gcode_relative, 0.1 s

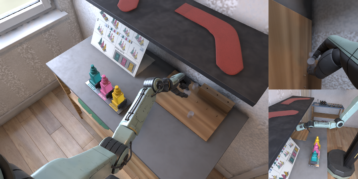R 755 206 52, 47 -58 -66, 79 62 2, 10, tips 20 37 149, 21 79 150, 8 52 83, -13 48 75. Base. Camera 237 -91 888, 30 46 -83, 83 -56 -1

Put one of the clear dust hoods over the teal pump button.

G91 G1 X-10.2 Y9.9 Z10.4 A1.6 B1.0 C-0.1 S0.0
M100 (index) 0.2 -1.0 0.2
M100 (ring) 0.0 0.5 -0.9
